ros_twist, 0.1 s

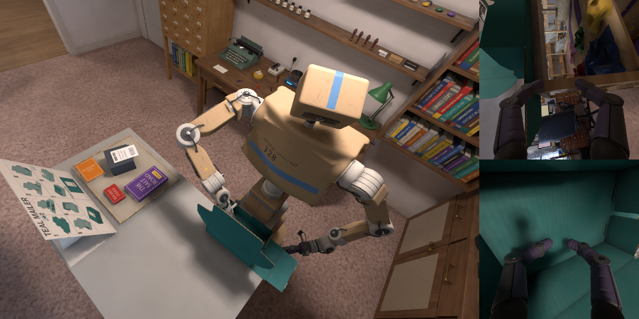R 346 -1 925, 5 47 -88, 8 88 47, 21, tips 0 -18 145, 0 20 146. L 229 228 849, 75 -64 -14, -10 9 -99, 50, tips 0 34 146, 0 -33 146. Base. Camera 677 128 1932, -53 -30 -79, -64 75 15

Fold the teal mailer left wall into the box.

right_twist: {linear: {x: 0.000, y: 0.000, z: 0.000}, angular: {x: 0.00, y: 0.00, z: 0.00}}
right_gripper: {position: 0.043}
right_thumb: {thumb_x: 0.000, thumb_y: 0.000, thumb_z: 0.000}
right_index: {index_x: 0.000, index_y: 0.000, index_z: 0.000}
left_twist: {linear: {x: 0.039, y: -0.004, z: 0.151}, angular: {x: 0.04, y: 0.04, z: -0.40}}
left_gripper: {position: 0.043}
left_thumb: {thumb_x: 0.000, thumb_y: 0.000, thumb_z: 0.000}
left_index: {index_x: 0.000, index_y: 0.000, index_z: 0.000}
cmd_vel: {linear: {x: 0.000, y: 0.000}, angular: {z: 0.00}}
